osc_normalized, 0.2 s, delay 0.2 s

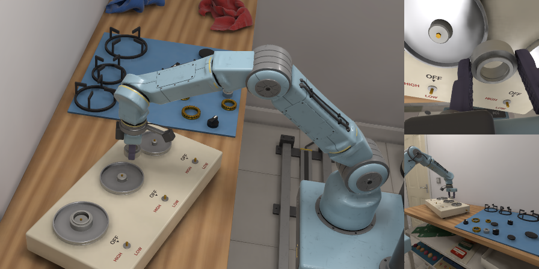R 648 52 136, 2 0 -100, 18 -98 1, 43. Base. Camera 421 1277 1252, 3 -77 -64, -99 -12 9

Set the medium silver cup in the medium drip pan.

[0.022, 0.088, -0.042, 0.000, 0.000, 0.000, -0.08, 0.000, 0.000, 0.000]
